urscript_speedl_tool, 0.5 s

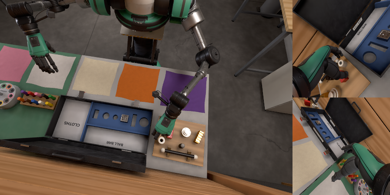R -443 627 425, 0 100 0, 27 0 -96, 96, tips 15 -12 123, 21 106 124, 4 106 125, -13 107 122, -28 104 102. L 79 766 117, 1 100 -2, 52 1 85, 59, tips 15 -10 124, 24 -84 125, 7 -84 125, -10 -40 66, -21 -39 59. Base. Camera 1687, 1 94 35, 100 -1 0

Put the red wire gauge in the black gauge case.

speedl(in_tool([0.000, 0.000, 0.000, 0.00, 0.00, 0.00]), a=5) # right
rq_move(0) # right
set_thumb([0.000, 0.000, 0.000]) # right
set_index([0.000, 0.000, 0.000]) # right
set_middle([0.000, 0.000, 0.000]) # right
set_ring([0.000, 0.000, 0.000]) # right
set_little([0.000, 0.000, 0.000]) # right
speedl(in_tool([-0.088, 0.019, 0.025, -0.03, 0.03, -0.47]), a=5) # left
rq_move(95) # left
set_thumb([0.000, 0.002, 0.000]) # left
set_index([0.000, -0.002, 0.000]) # left
set_middle([0.000, 0.000, 0.000]) # left
set_ring([0.000, 0.000, 0.000]) # left
set_little([0.000, 0.000, 0.000]) # left
set_base([0.000, 0.000, 0.000])
